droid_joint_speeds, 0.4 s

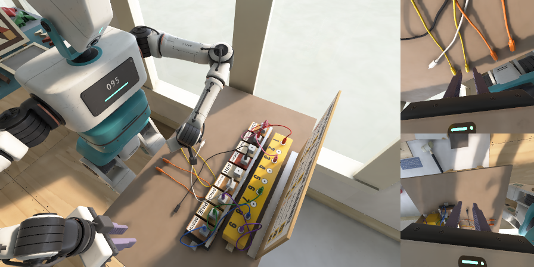R joints 98 76 -89 116 105 -85 -35, 400 -297 172, 7 25 -96, -97 26 0, 33. L joints 88 16 -108 100 110 -90 -128, 282 91 34, -44 24 -86, -49 -87 0, 33. Torso joints 342. Base. Camera 655 -271 788, -35 49 -80, 84 53 -4

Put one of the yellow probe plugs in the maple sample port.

[0.00, 0.00, 0.00, 0.00, 0.00, 0.00, 0.00, 0.74, -0.08, -0.01, -0.04, -0.05, -0.07, 0.04, -0.02, 0.74, 0.000, 0.000, 0.000, 0.000]
